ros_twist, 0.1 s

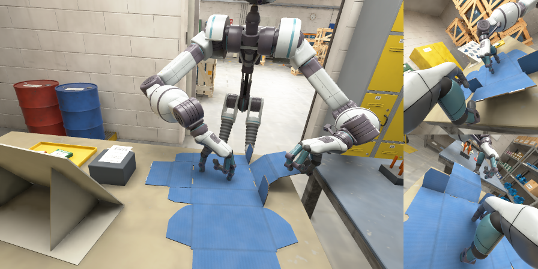R 739 -3 22, 1 1 -100, 15 99 1, 61, tips 19 -1 152, 21 107 154, 8 54 91. L 730 263 81, 25 -34 -91, -53 74 -42, 25, tips 26 -28 131, 25 -91 135, 8 -54 93. Base. Camera 1394 99 498, -87 -23 -44, -28 96 6

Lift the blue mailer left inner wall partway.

right_twist: {linear: {x: 0.000, y: 0.000, z: 0.000}, angular: {x: 0.00, y: 0.00, z: 0.00}}
right_gripper: {position: 0.046}
right_thumb: {thumb_x: 0.000, thumb_y: 0.000, thumb_z: 0.000}
right_index: {index_x: 0.000, index_y: 0.000, index_z: 0.000}
right_middle: {middle_x: 0.000, middle_y: 0.000, middle_z: 0.000}
left_twist: {linear: {x: 0.034, y: -0.121, z: 0.123}, angular: {x: 0.48, y: 0.34, z: -0.03}}
left_gripper: {position: 0.026}
left_thumb: {thumb_x: -0.003, thumb_y: 0.013, thumb_z: 0.013}
left_index: {index_x: 0.000, index_y: 0.000, index_z: 0.000}
left_middle: {middle_x: 0.000, middle_y: 0.000, middle_z: 0.000}
cmd_vel: {linear: {x: 0.000, y: 0.000}, angular: {z: 0.00}}
